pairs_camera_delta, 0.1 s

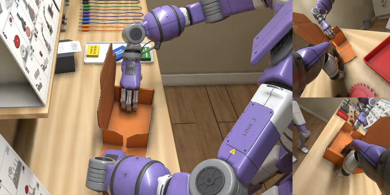R -39 8 1424, 0 75 67, -12 66 -74, 66, tips 15 6 125, 21 87 126, 4 88 125, -12 87 121. L -79 225 1180, -1 65 76, -11 76 -64, 10, tips 17 -29 106, 18 -65 108, 6 -44 74, -10 -40 66. Base. Camera 909, 4 -78 -62

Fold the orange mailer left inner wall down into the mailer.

R: position x=+0 y=+9 z=+20 rotation rx=+3.5 ry=+2.0 rz=-0.5 grip=-1 thumb thumb_x=+0 thumb_y=+0 thumb_z=+0 index index_x=+0 index_y=+0 index_z=+0 middle middle_x=-4 middle_y=-3 middle_z=+3 ring ring_x=+0 ring_y=-1 ring_z=+0 | L: position x=-1 y=-4 z=+7 rotation rx=+0.0 ry=+0.1 rz=-0.1 grip=+1 thumb thumb_x=+0 thumb_y=+0 thumb_z=+0 index index_x=+0 index_y=+0 index_z=+0 middle middle_x=+0 middle_y=+0 middle_z=+0 ring ring_x=+1 ring_y=+0 ring_z=+0 | base forward=+0 left=+0 turn_left=+0.0
